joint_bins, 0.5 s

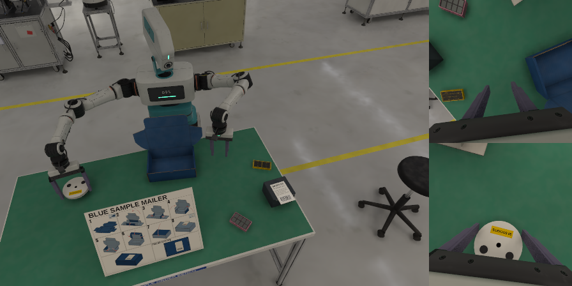R joints 99 53 -100 54 -80 77 -15, 613 -479 48, 25 7 -97, 26 -96 0, 120. L joints 122 37 -117 78 -64 90 21, 528 255 136, 0 0 -100, -25 -97 0, 60. Torso joints 255. Base. Camera 1448 127 1182, -69 8 -72, 12 99 -1

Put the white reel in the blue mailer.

133 127 129 126 127 135 128 211 128 128 128 128 128 128 128 120 128 128 128 128
